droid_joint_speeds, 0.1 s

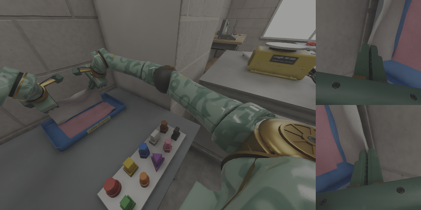R joints 106 20 -79 47 -116 64 -95, 822 -158 130, 61 29 -74, 74 13 66, 2. L joints 116 2 -104 50 -124 65 -44, 790 17 127, 67 -7 -74, -74 -12 -66, 2. Torso joints 176. Base. Camera 205 -60 417, 55 -54 -63, -70 -71 0

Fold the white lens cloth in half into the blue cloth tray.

[-0.07, 0.18, -0.06, 0.34, -0.06, 0.06, 0.20, 1.00, -0.02, 0.09, -0.03, 0.26, -0.02, 0.05, 0.11, 1.00, 0.000, 0.000, 0.000, 0.00]
